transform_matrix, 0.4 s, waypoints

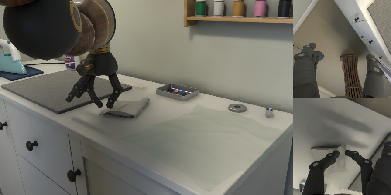R 554 -324 36, 0 0 -100, 37 93 0, 13, tips 0 -16 145, 23 101 130, 0 15 147, -23 99 132. L 699 238 230, 0 0 -100, 0 -100 0, 126, tips 0 76 145, 23 -74 147, 0 -74 147, -23 -74 147. Camera -186 -430 314, 94 -2 -34, -3 -100 -4
right matrix: -0.931 0.365 0.001 0.554 0.365 0.931 -0.004 -0.324 -0.002 -0.004 -1.000 0.036; gripper: 0.013; thumb: 0.000 -0.016 0.145; index: 0.023 0.101 0.130; middle: 0.000 0.015 0.147; ring: -0.023 0.099 0.132
left matrix: 1.000 0.002 -0.001 0.699 0.002 -1.000 0.001 0.238 -0.001 -0.001 -1.000 0.230; gripper: 0.126; thumb: 0.000 0.076 0.145; index: 0.023 -0.074 0.147; middle: 0.000 -0.074 0.147; ring: -0.023 -0.074 0.147

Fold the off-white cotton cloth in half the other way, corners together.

right matrix: -0.930 0.367 0.002 0.552 0.367 0.930 -0.004 -0.325 -0.004 -0.003 -1.000 0.036; gripper: 0.014; thumb: 0.000 -0.017 0.145; index: 0.023 0.103 0.129; ring: -0.023 0.102 0.130
left matrix: 1.000 0.000 -0.001 0.699 0.000 -1.000 0.001 0.237 -0.001 -0.001 -1.000 0.230
